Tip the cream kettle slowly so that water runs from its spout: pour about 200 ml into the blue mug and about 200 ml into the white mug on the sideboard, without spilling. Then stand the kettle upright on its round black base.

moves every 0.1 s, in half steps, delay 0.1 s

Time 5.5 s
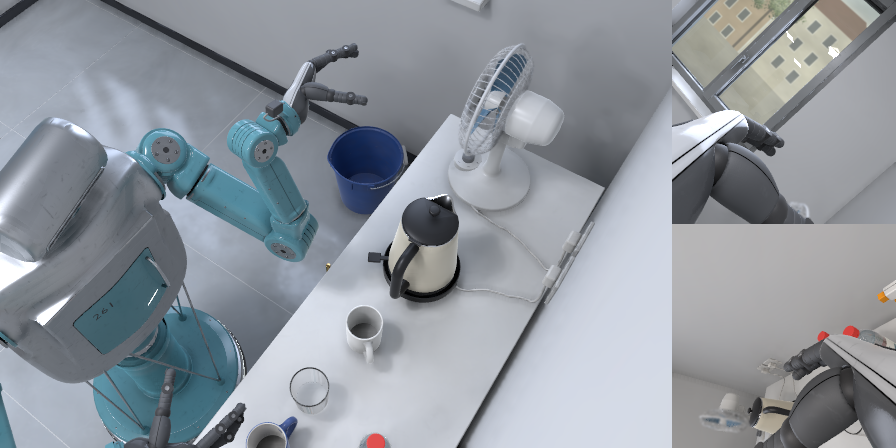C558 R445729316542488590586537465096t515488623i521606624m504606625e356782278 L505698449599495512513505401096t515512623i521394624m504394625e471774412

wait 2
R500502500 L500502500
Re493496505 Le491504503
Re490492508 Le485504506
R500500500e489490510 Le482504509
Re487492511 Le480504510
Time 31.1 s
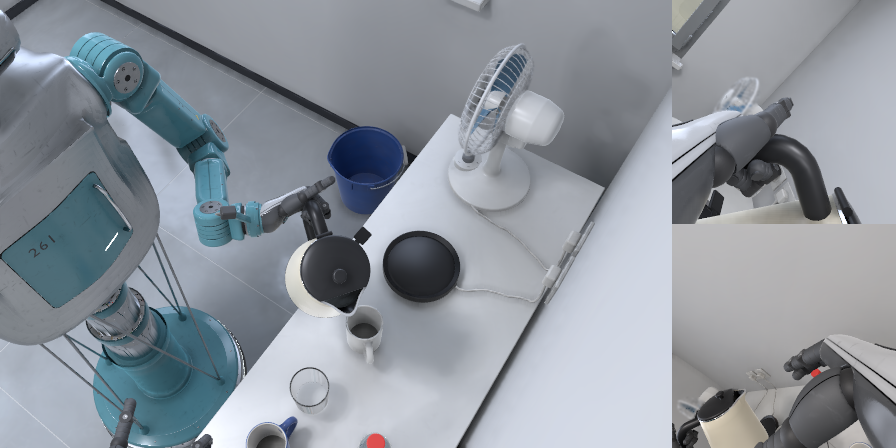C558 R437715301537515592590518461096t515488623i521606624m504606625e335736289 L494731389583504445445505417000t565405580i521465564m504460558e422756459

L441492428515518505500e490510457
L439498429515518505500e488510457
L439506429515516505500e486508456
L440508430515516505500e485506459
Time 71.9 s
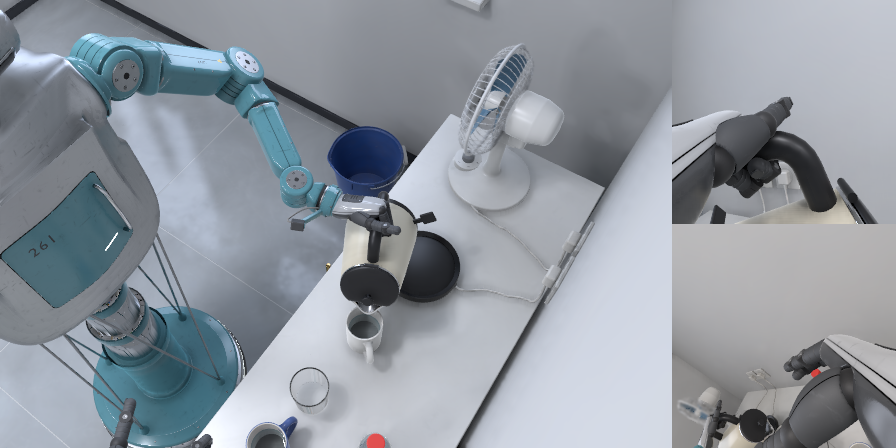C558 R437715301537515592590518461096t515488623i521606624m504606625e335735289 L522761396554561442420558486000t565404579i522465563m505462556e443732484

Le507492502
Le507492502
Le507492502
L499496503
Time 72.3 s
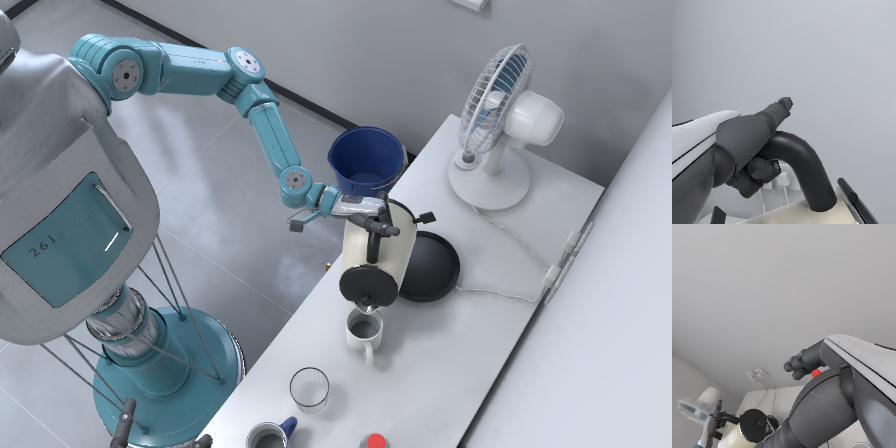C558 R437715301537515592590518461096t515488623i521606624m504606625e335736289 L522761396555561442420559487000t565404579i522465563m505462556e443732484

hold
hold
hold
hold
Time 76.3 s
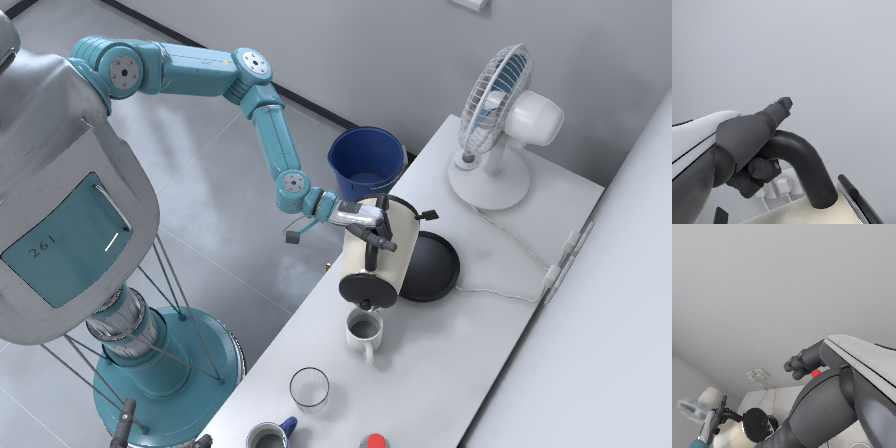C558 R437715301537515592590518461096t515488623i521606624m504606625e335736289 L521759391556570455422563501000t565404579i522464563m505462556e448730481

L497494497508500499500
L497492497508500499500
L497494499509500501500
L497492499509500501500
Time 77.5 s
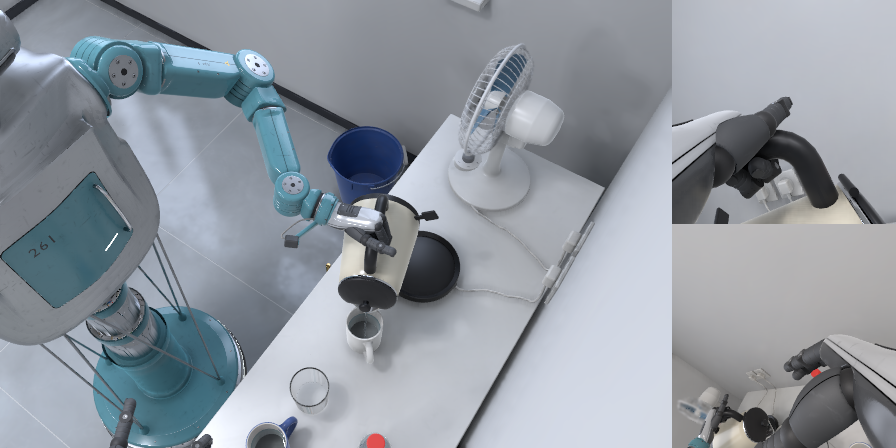C558 R437715301537515592590518461096t515488623i521606624m504606625e335736289 L520758390556571458423564504000t565404579i522464563m505462556e449730479

hold
hold
hold
L497494503504500500500
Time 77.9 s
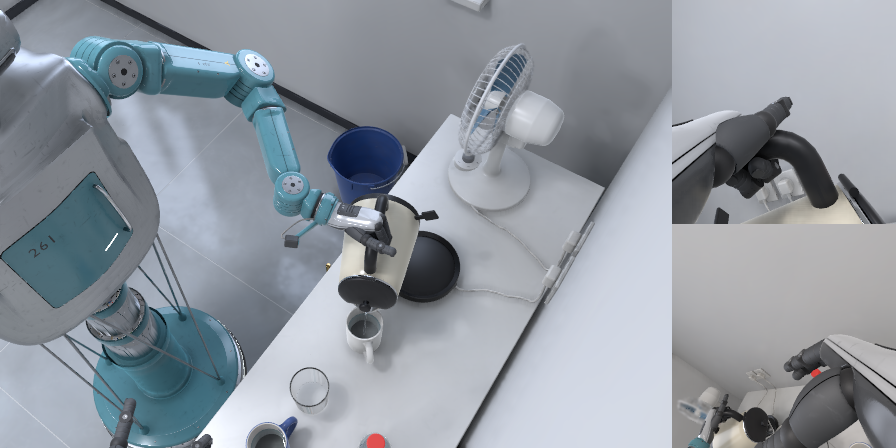C558 R437715301537515592590518461096t515488623i521606624m504606625e335736289 L520758390556571458423564504000t565404579i522464563m505462556e449730479

L499494515497500503500
L502496527488502507500
L502498533481502507500
L504500535479500508500
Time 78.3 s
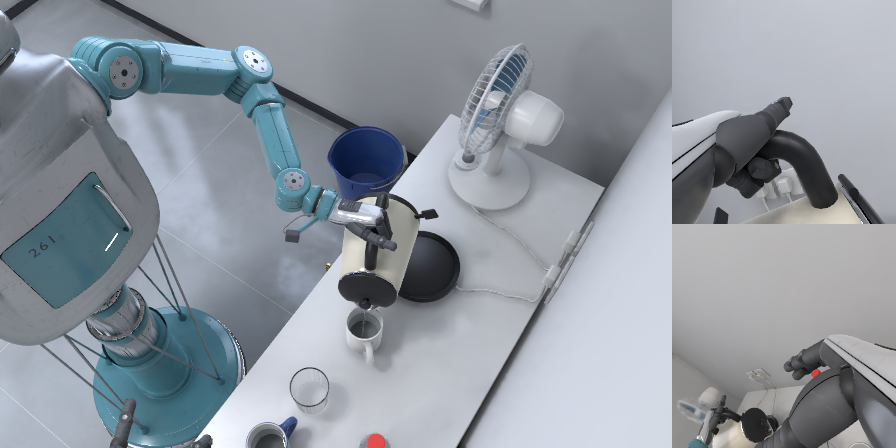C558 R437715301537515592590518461096t515488623i521606624m504606625e335736289 L521758392555569453422562501000t565404579i522464563m505462556e448729482

L506500534477498508500
L507500531477498506500
L512496532477494506500
L517492534475490507500e484506508
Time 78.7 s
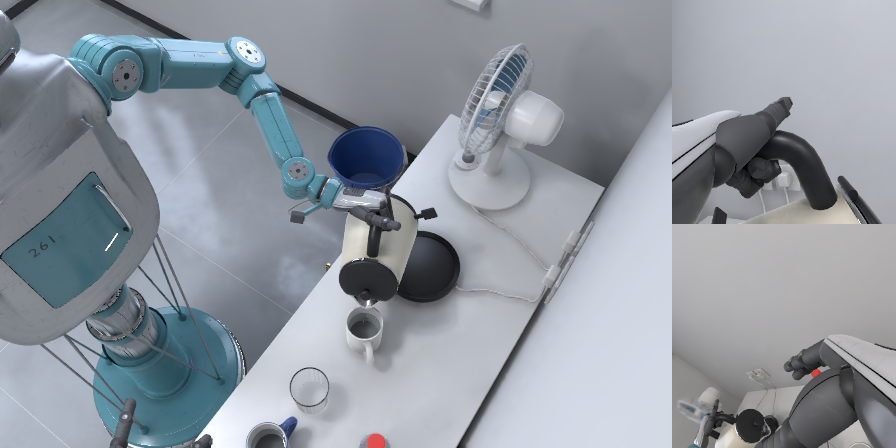C558 R437715301537515592590518461096t515488623i521606624m504606625e335736289 L522759399552561440419557488000t565404579i522464563m505462556e444728487

L520488535472486506500e484510504
L520488537472482504500e485512501
L520490537472482504500e489514498
L520492537472482504500e485516495
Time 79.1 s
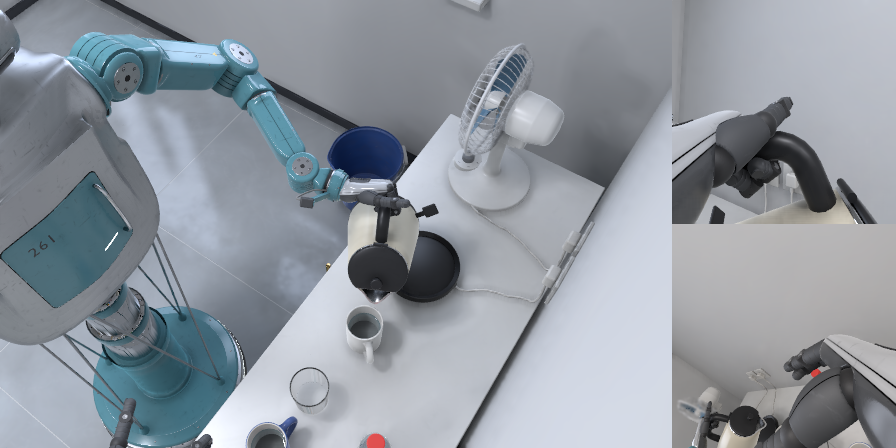C558 R437715301537515592590518461096t515488623i521606624m504606625e335736289 L527757406556548433419550468000t565404579i522465563m505462556e439732488

L520494535471482502500e484520491
L518498536471482502500e483522489
L515502535468482501500e482524487
L513502536468482499500e483526483
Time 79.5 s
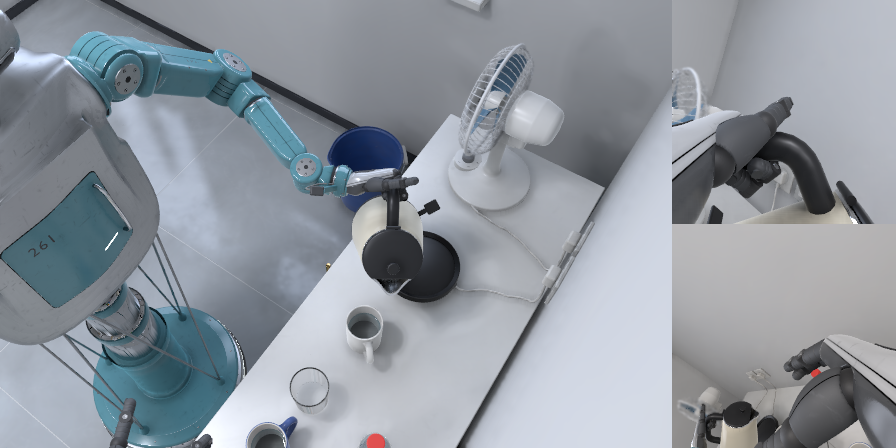C558 R437715301537515592590518461096t515488623i521606624m504606625e335736289 L531756413564533431424539448000t566405579i522465563m505462555e435737486

L511504536470482498500e482526481
L511508534470482498500e483526477
L508512533469484497500e486524473
L507512531468482495500e489524470
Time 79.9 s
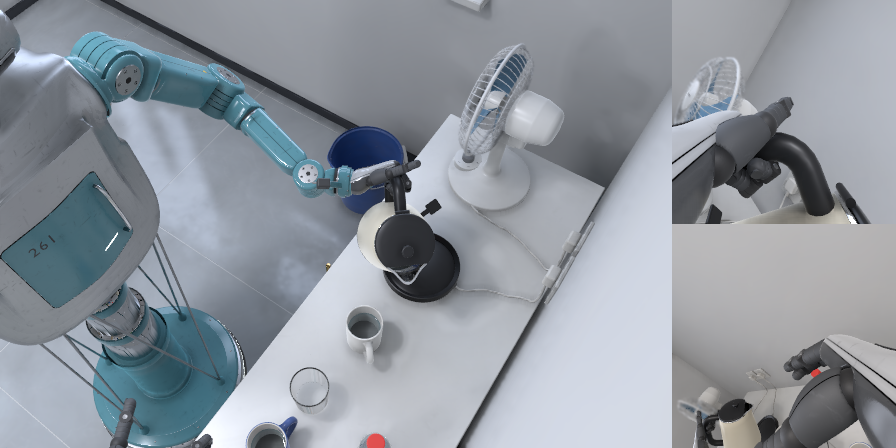C558 R437715301537515592590518461096t515488623i521606624m504606625e335736289 L535757421573515434432526431000t566405579i522465563m505461555e431743482

L507514531468482495500e493524469
L507518530466482495500e494522466
L505522530466482494500e497520463
L502524529467482491500e502518459
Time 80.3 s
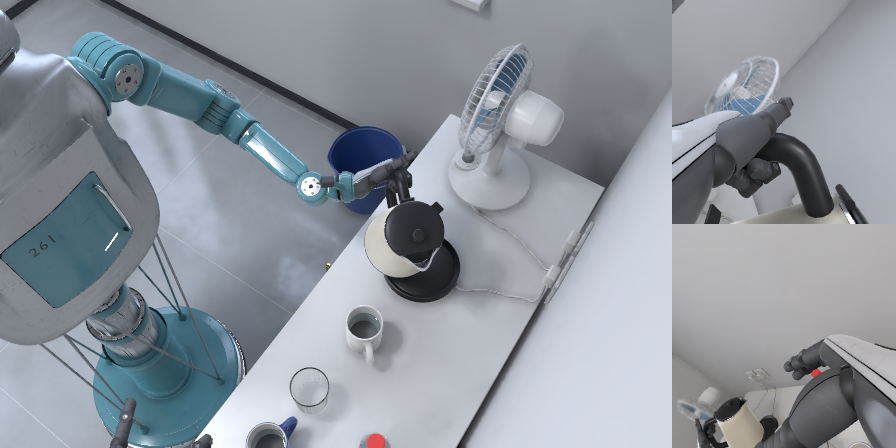C558 R437715301537515592590518461096t515488623i521606624m504606625e335736289 L537761428582497442443512419000t566405579i521465563m505461555e429748475

L501528525469482490500e504518454
L502528523466480489500e509516450
L504532522468480488500
L505532519472480489500
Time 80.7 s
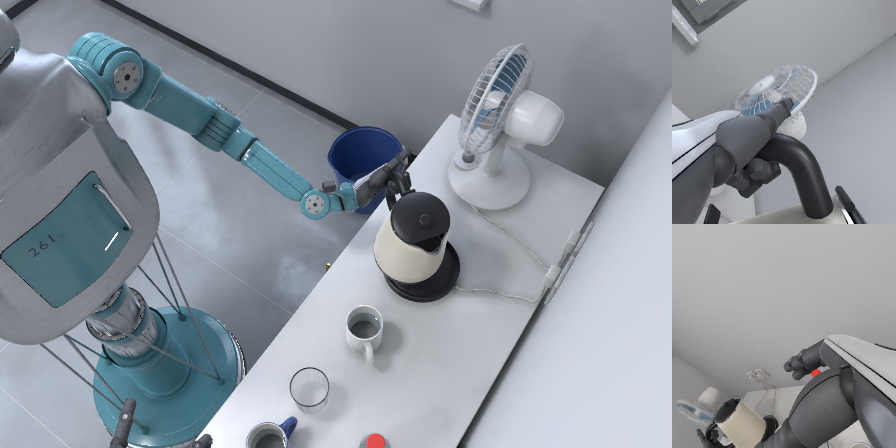C558 R437715301537515592590518461096t515488623i521606624m504606625e335736289 L538767435587478456455497411000t566405579i521465563m505461555e429751466

L505528513480480492500
L505520507486482497500
L503510503491488499500
hold
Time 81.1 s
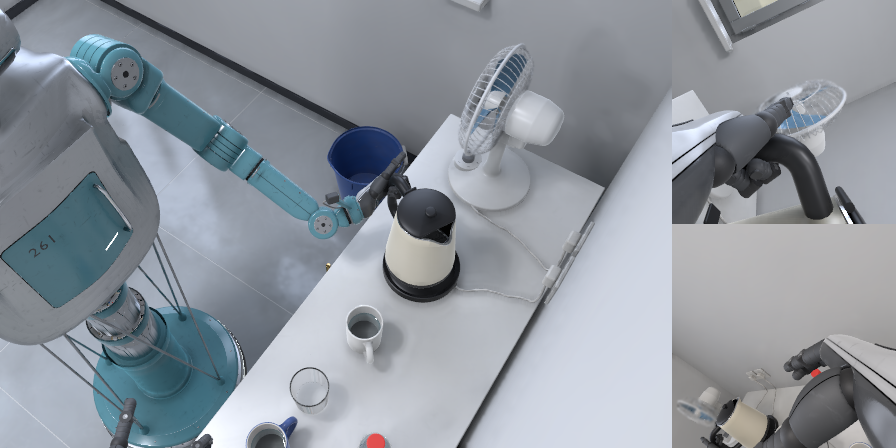C558 R437715301537515592590518461096t515488623i521606624m504606625e335736289 L539773439590468472467489406000t566405579i521465563m505461555e434752454

hold
hold
hold
hold
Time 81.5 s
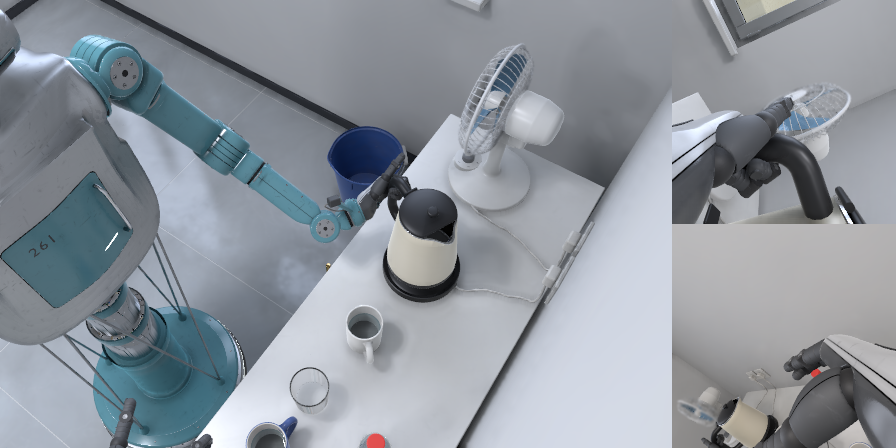C558 R437715301537515592590518461096t515488623i521606624m504606625e335736289 L539774439591468474469488406000t566405580i521465563m505461555e435752452

L500494500
hold
hold
L499494498
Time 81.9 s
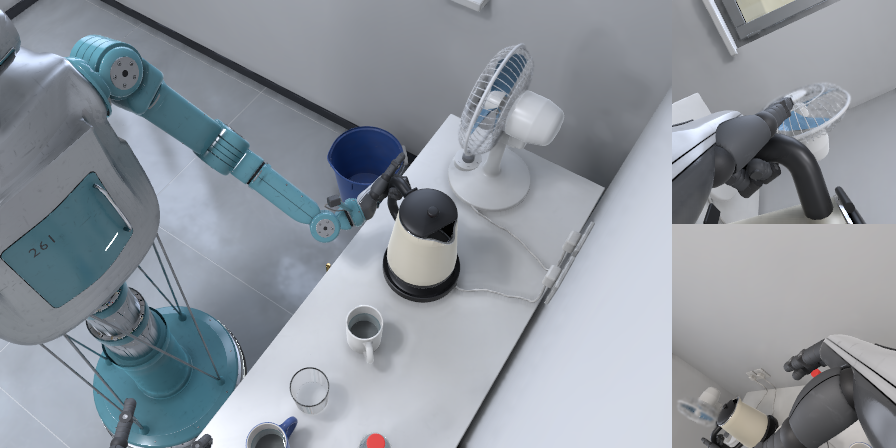C558 R437715301537515592590518461096t515488623i521606624m504606625e335736289 L539774439591468474469488406000t566405580i521465563m505461555e434752452

hold
L500496500
L500502500494500500500
L503508501
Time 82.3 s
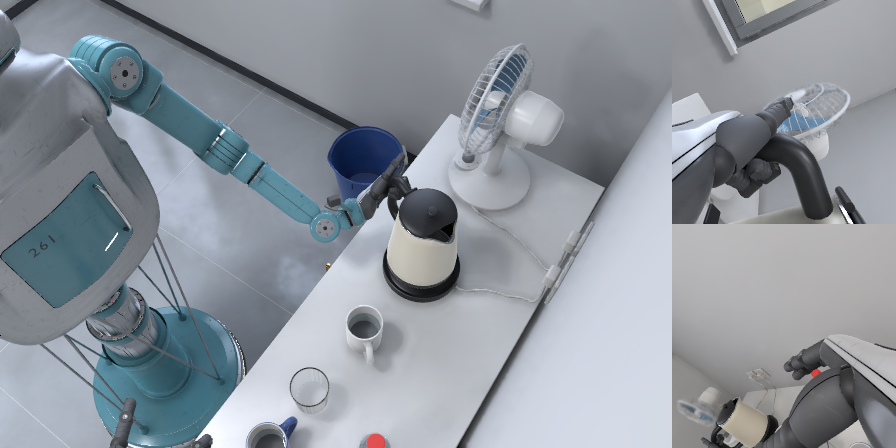C558 R437715301537515592590518461096t515488623i521606624m504606625e335736289 L539773439591468474469488406000t566405580i521465563m505461555e434752452

L504514500492500503500
L504518500
L504518499492500503500
L502516499
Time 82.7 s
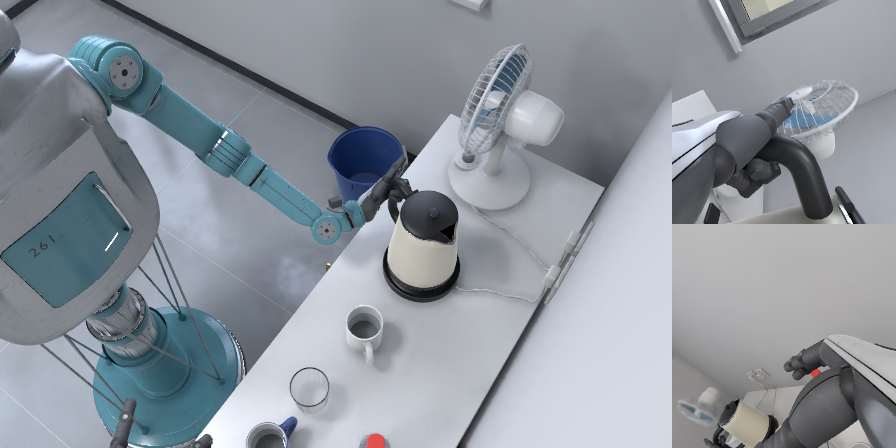C558 R437715301537515592590518461096t515488623i521606624m504606625e335736289 L540777439591469474469487406000t566405580i521465563m505461555e436751450

L502512499
L500510500
L500508500496500501500
L500510500
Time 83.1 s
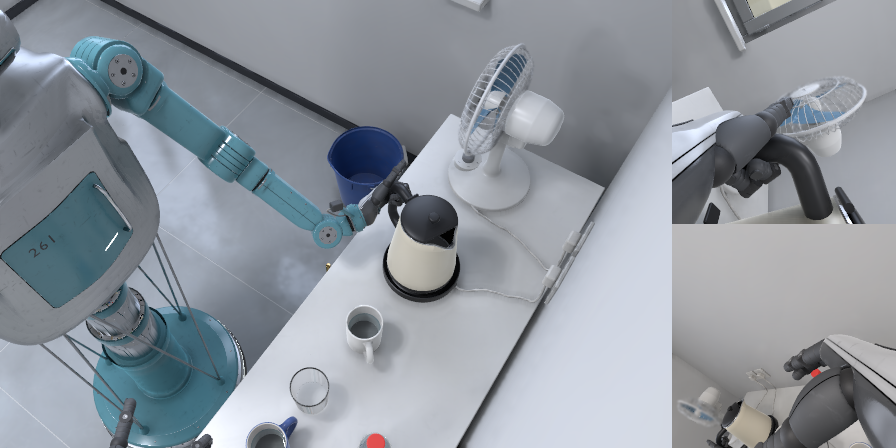C558 R437715301537515592590518461096t515488623i521606624m504606625e335736289 L540781439592469475469486406000t566405580i521465563m505461555e438750446

L501508497497500503500
L501506497500500504500
L502504499501500504500
L502504499
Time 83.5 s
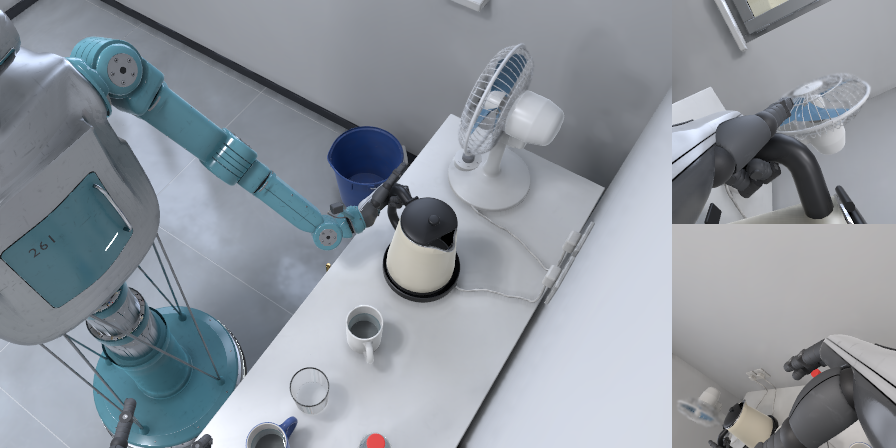C558 R437715301537515592590518461096t515488623i521606624m504606625e335736289 L540783439592472474469486406000t566405579i521465563m505461555e439749444

hold
L501502497497500503500
hold
hold
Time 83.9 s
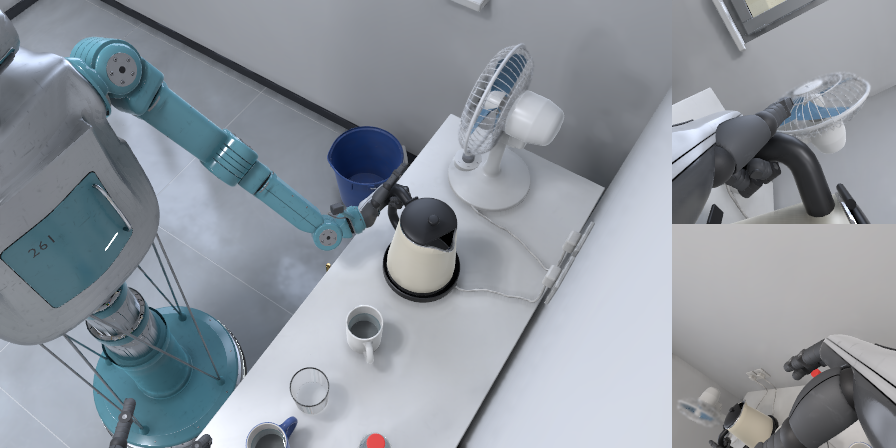C558 R437715301537515592590518461096t515488623i521606624m504606625e335736289 L540784439592472474469487406000t566405579i521465562m505461555e440749443

L500496500500500500500
hold
hold
hold
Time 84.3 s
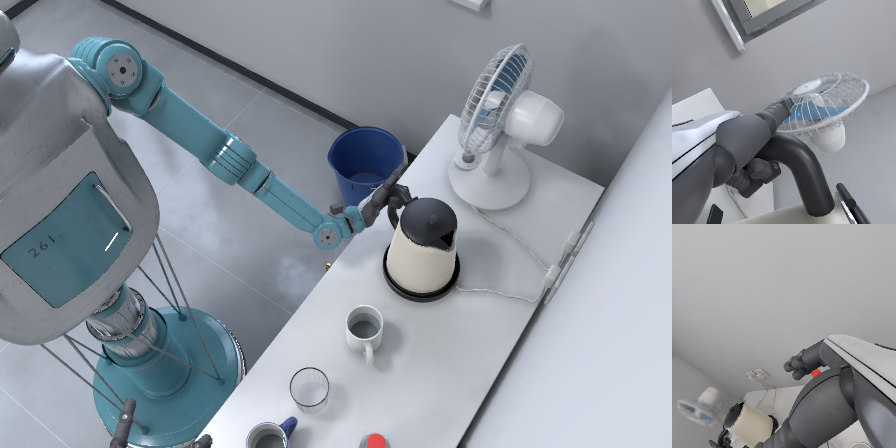C558 R437715301537515592590518461096t515488623i521606624m504606625e335736289 L540783439592472473469488406000t566405579i521465563m505461555e439749444

L500496500500500500500
hold
hold
hold
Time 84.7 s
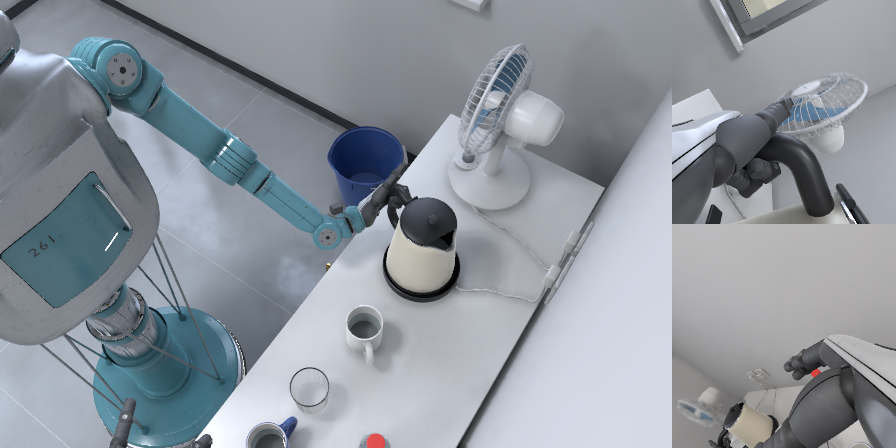C558 R437715301537515592590518461096t515488623i521606624m504606625e335736289 L540783439592472473469488406000t566405579i521465563m505461555e439749444

L500498500i501498493m500497495
L500502500i501498500m500499502
Li500490521m500495526
Li501468539m500475548
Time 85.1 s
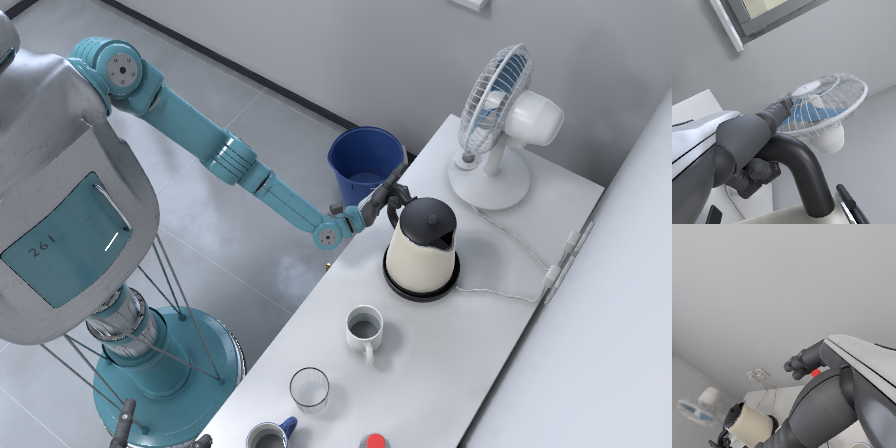C558 R437715301537515592590518461096t515488623i521606624m504606625e335736289 L540783439592472474469488405000t566405579i521465562m505462555e440749444

Li502457537m500459548
L500502500i502461521m500462529
Li501480506m500474511
hold
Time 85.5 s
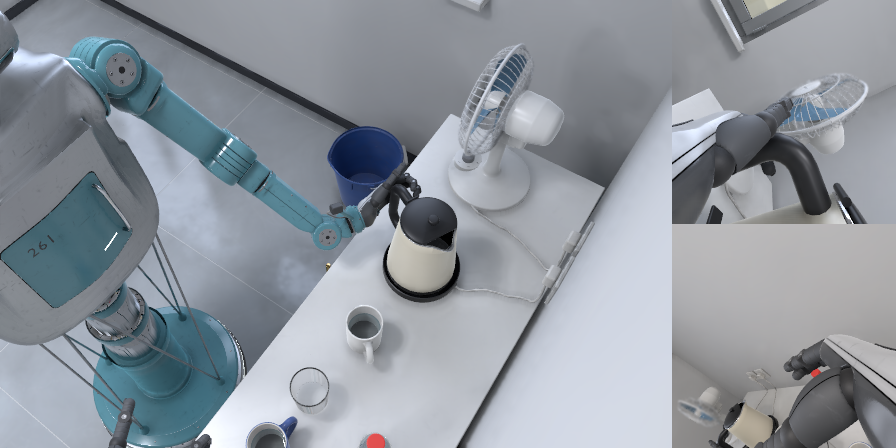C558 R437715301537515592590518461096t515488623i521606624m504606625e335736289 L540783439592472473469488406000t565405580i523426604m505427608e439749444

Lm500495501
hold
hold
L498502505
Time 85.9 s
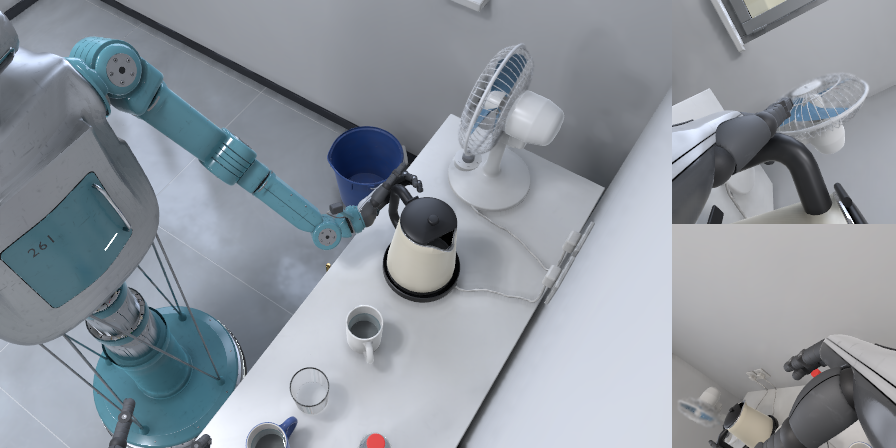C558 R437715301537515592590518461096t515488623i521606624m504606625e335736289 L540783439592472473469488406000t565405580i523419605m505416611e439750444

L493506515501500502500
L485506529501500504500
L477500543505500502500
L471494553510500503500
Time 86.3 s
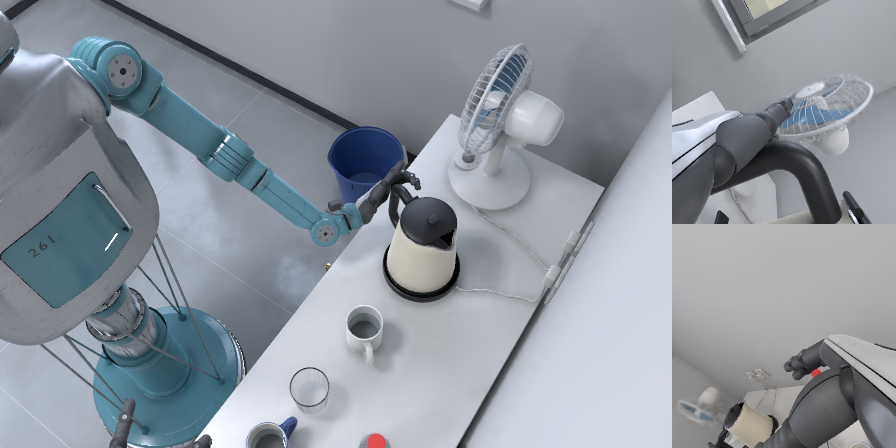C558 R437715301537515592590518461096t515488623i521606624m504606625e335736289 L538784442593474473469488406000t565405580i523419605m505416611e437751448

L465490560513500506500
L462482563514500508500
L460472566515500507500
L466466557515500507500
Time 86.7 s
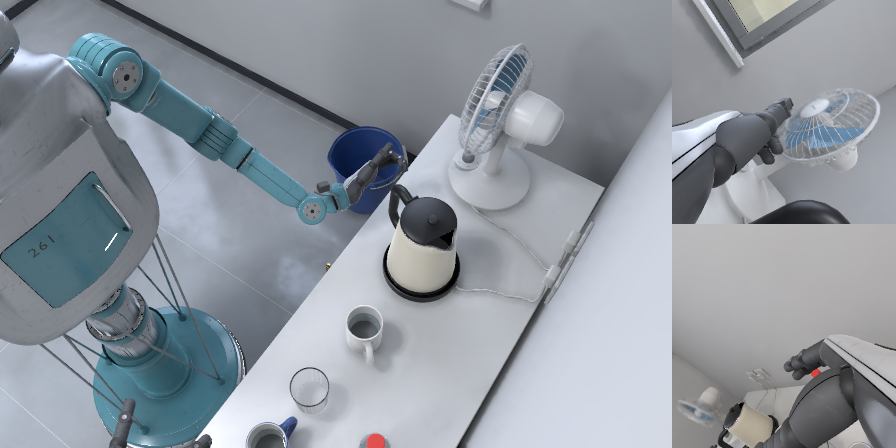C558 R437715301537515592590518461096t515488623i521606624m504606625e335736289 L531782454594480472470494405000t565405580i523419605m505416611e426753465

L474468544513500506500e467482566
L484478527508500504500
L494492513
L499498503
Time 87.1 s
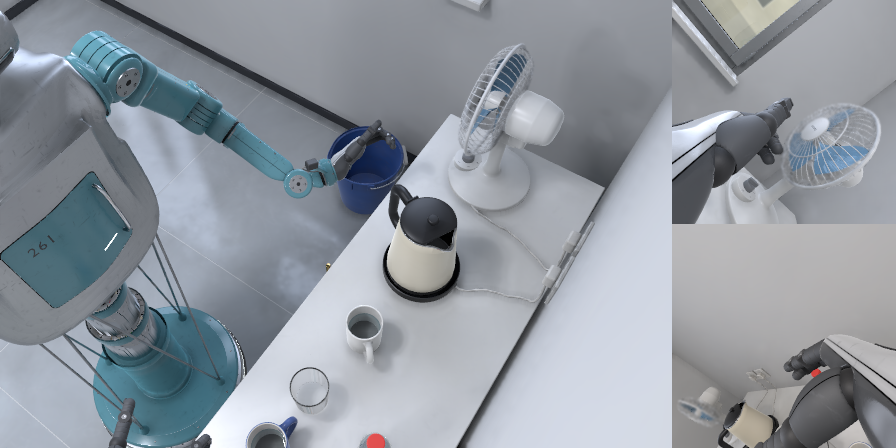C558 R437715301537515592590518461096t515488623i521606624m504606625e335736289 L525776464595488470470502405000t565405580i523419605m505416611e418750479

hold
hold
hold
hold
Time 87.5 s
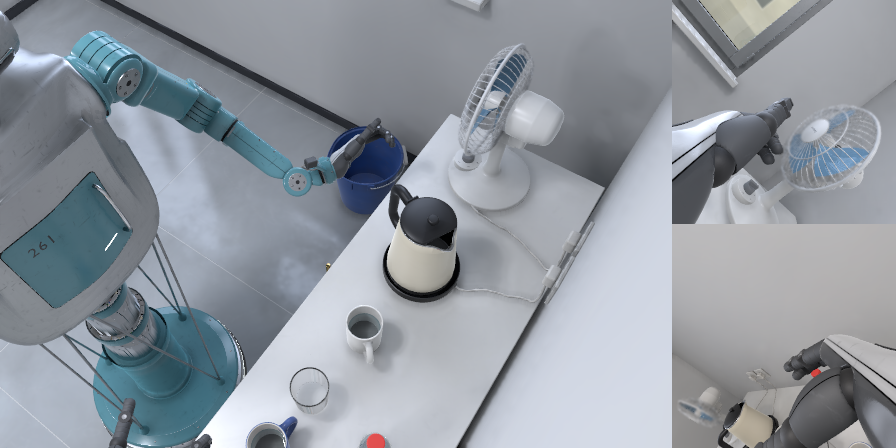C558 R437715301537515592590518461096t515488623i521606624m504606625e335736289 L525776465595487470470502405000t565405580i523419605m505416611e418750479

L502502499
hold
L500502500
hold
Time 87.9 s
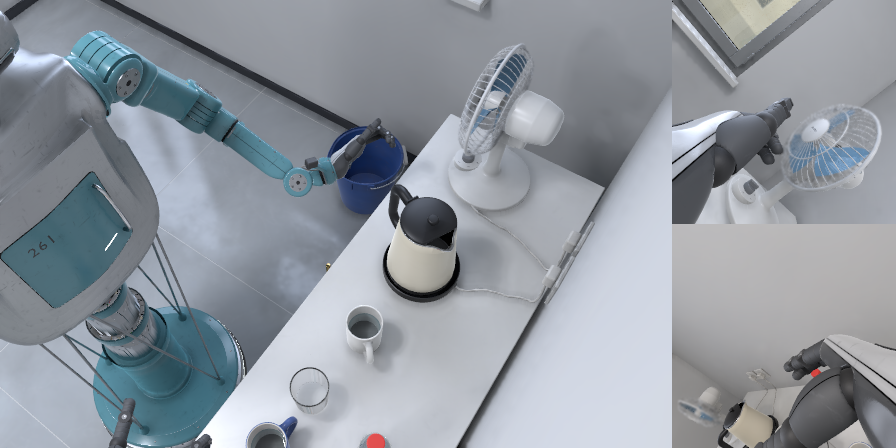C558 R437715301537515592590518461096t515488623i521606624m504606625e335736289 L525776464595487470470502405000t565405580i523419605m505416611e418750479

hold
hold
hold
hold
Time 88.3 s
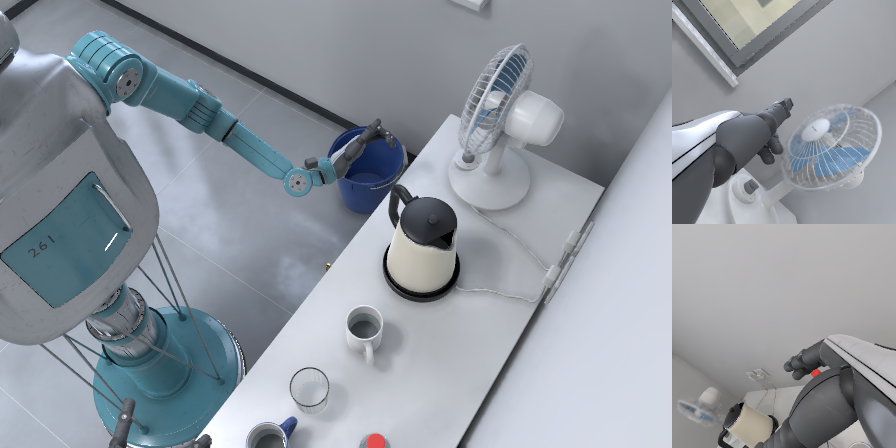C558 R437715301537515592590518461096t515488623i521606624m504606625e335736289 L525777465595487470470502405000t565405580i523419605m505416611e418750479

hold
hold
hold
hold
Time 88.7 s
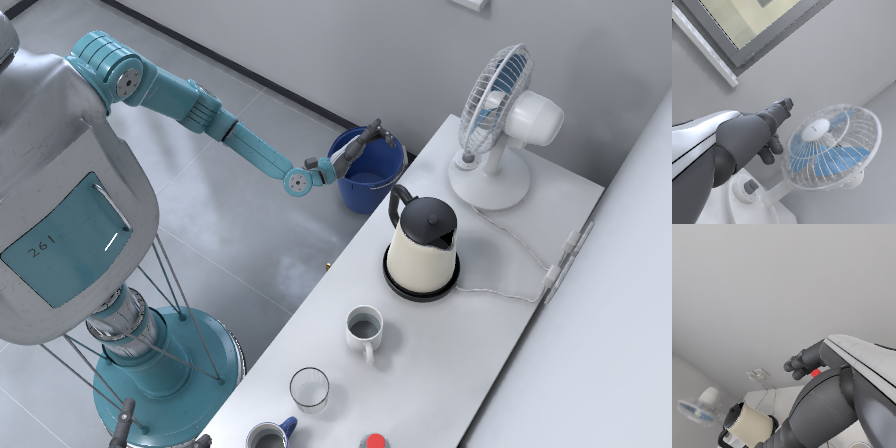C558 R437715301537515592590518461096t515488623i521606624m504606625e335736289 L525777464595487470470502405000t565405580i523419605m505416611e418750479

hold
hold
hold
hold
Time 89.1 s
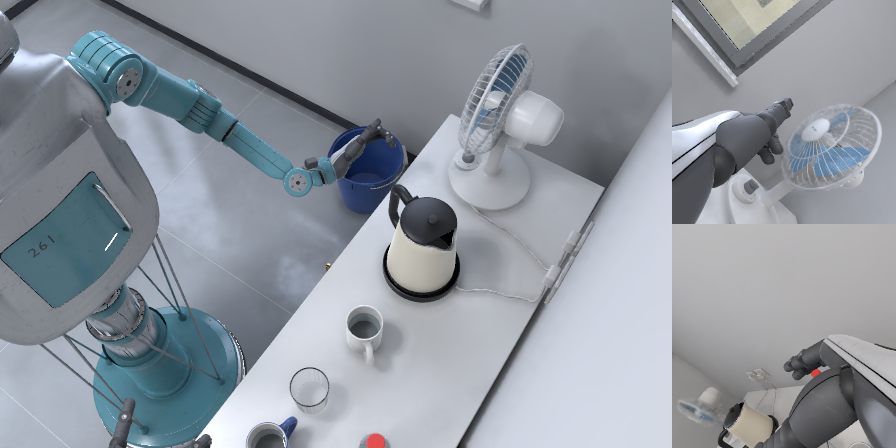C558 R437715301537515592590518461096t515488623i521606624m504606625e335736289 L525777464595487470470502405000t565405580i523419605m505416611e418750479

hold
hold
hold
hold
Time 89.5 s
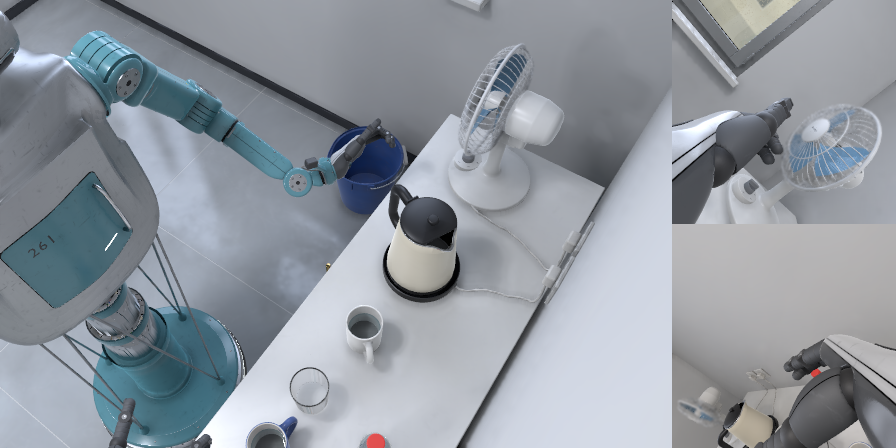C558 R437715301537515592590518461096t515488623i521606624m504606625e335736289 L525777465595487470470502405000t565405580i523419605m505416611e418750479

done
